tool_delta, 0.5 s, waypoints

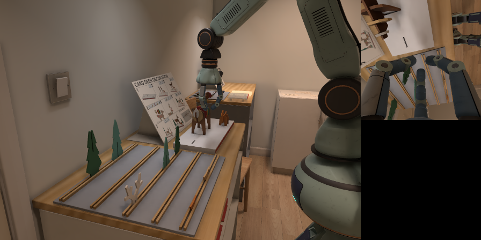R 109 235 978, 0 100 1, 42 1 -91, 20, tips 0 -18 146, 16 9 147, -15 9 146. Base. Camera 422, 0 29 96, 100 0 0

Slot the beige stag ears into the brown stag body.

R404661557498500433500t500500500i500499499m500501500 B500500500
